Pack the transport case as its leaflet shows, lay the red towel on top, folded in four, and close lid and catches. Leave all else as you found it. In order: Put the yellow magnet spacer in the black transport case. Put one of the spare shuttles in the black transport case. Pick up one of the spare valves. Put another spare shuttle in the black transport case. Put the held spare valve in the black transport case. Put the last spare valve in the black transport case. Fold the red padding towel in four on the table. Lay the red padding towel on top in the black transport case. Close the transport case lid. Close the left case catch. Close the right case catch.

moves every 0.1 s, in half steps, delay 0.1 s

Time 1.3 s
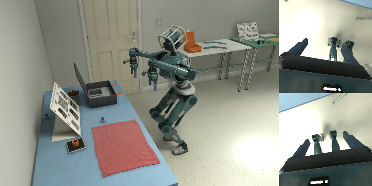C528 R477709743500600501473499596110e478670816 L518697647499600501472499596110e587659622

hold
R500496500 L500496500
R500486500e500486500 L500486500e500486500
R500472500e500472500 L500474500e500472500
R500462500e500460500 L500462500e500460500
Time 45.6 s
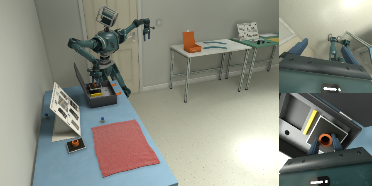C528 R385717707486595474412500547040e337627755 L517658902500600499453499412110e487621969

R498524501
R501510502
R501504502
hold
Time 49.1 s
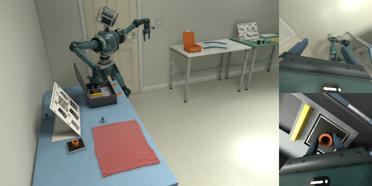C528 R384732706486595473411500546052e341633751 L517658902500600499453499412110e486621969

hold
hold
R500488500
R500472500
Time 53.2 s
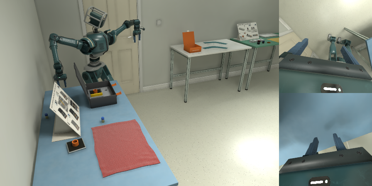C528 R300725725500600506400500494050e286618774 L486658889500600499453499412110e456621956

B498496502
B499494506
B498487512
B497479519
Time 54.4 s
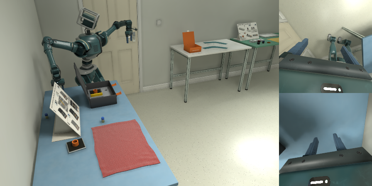C528 R306725693499600506403500478050e284618739 L463658885500600499468499405110e422621946

B498488511
hold
hold
hold
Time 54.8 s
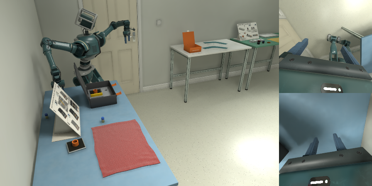C528 R309725686499600506403500474050e285618731 L459658884500600499472499404110e416621943

hold
hold
R499502485493504498500
R499502466486508496500
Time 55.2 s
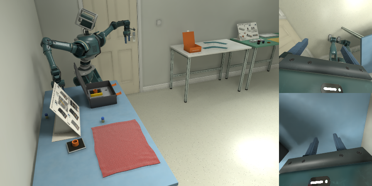C528 R309725687499600506403500474050e285618731 L459658884500600499472499404110e416621943

R498502439475514494500
R496504417463518492500
R494504405455522493500
R492502399452522496500e513504478
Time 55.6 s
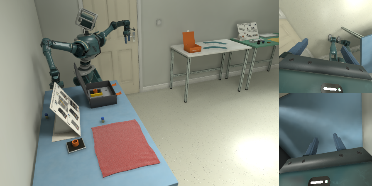C528 R308726675502599488401500483050e284620731 L459658884500600499472499404110e416621943

R493502403454522497500e519506470
R495500408456520496500e508524476
R494500411461518497500e488554489
R493500409464518500500
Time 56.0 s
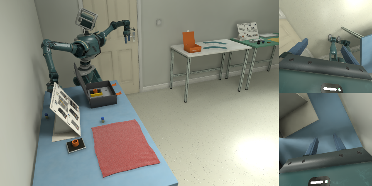C528 R306726655500590456400499499050e287622726 L459658884500600499472499404110e416621943

R491504414471514502500
R493508420482508502500
R493510428490504501500
R494510434
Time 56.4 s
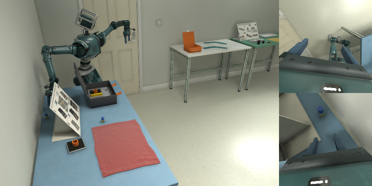C528 R305728637495579439400500508050e286635722 L459658884500600499472499404110e416621943

R494510447e537512459
R497508461e530508470
R498504477e515508484
Re504506494
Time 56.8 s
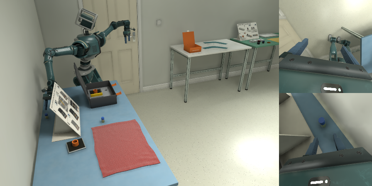C528 R304730625494578438400500509050e293638714 L459658884500600499472499404110e416621943

R499500498
hold
hold
R499502490500502500500
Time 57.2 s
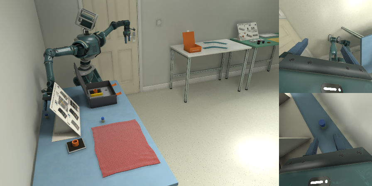C528 R303730624494578438400500509050e294638713 L459658884500600499472499404110e416621943

R498504477
R497506463
R498508452500500500495
R497506450
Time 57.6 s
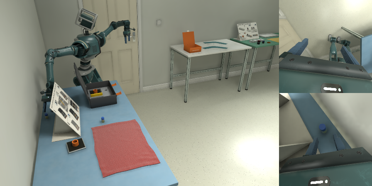C528 R303731618494578438400500510050e298639710 L459658884500600499472499404110e416621943

R497504455498500501492
R495502463
R498500471
R498500484
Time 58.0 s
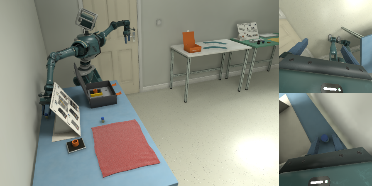C528 R302732609494578437400500510042e304645705 L459658884500600499472499404110e416621943

hold
hold
R500500500500500500460
R500500500500500500460
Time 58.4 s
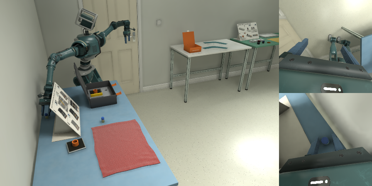C528 R302732608494578437400500510042e305648705 L459658884500600499472499404110e416621943

R500500500500500500460
hold
hold
hold
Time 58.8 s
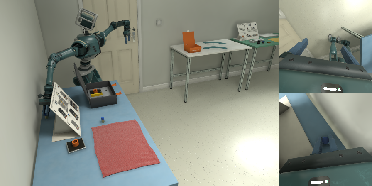C528 R302732608494578437400500510021e305648705 L459658884500600499472499404110e416621943

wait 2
R500498511
R502494523
R503488537
R505484549
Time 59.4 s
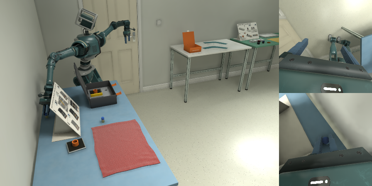C528 R302731610494578437400500510021e304645705 L459658884500600499472499404110e416621943

R506484559502500499500
R508486565e456464537
R506484570501504497500e433484556
R500480577499506498500
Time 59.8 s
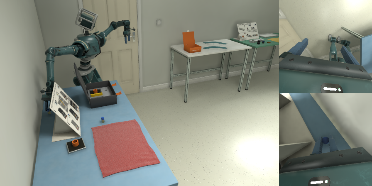C528 R303728622493578438400499510021e299634710 L459658884500600499472499404110e416621943

R490476580500512500500
R479470579500518500500
R472470576500524500500
R470470570500526500500
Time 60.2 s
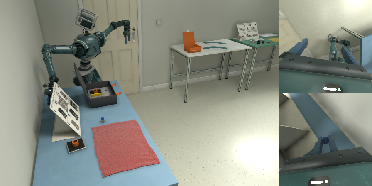C528 R302723638489578438402500518021e285631724 L459658884500600499472499404110e416621943

R475476554500522500500
R481484536500516500500
R488492519
R494498508
